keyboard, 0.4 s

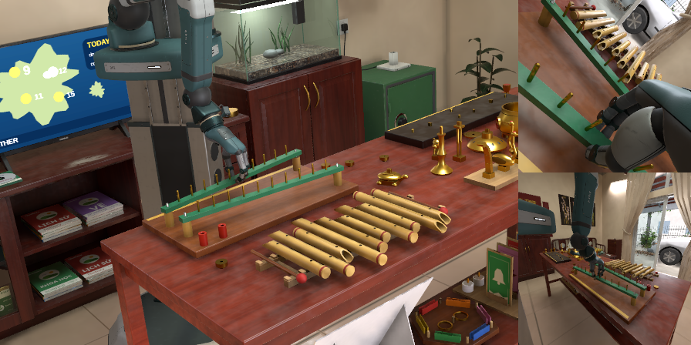R -129 692 1798, -1 100 0, 66 1 -75, 16, tips 15 30 124, 24 62 125, 7 62 125. Base. Camera 1551, -4 36 93, 100 10 0

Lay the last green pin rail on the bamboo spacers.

> f3 s1 x15 thumb -1 -13 5 index 1 6 2 middle 1 6 3
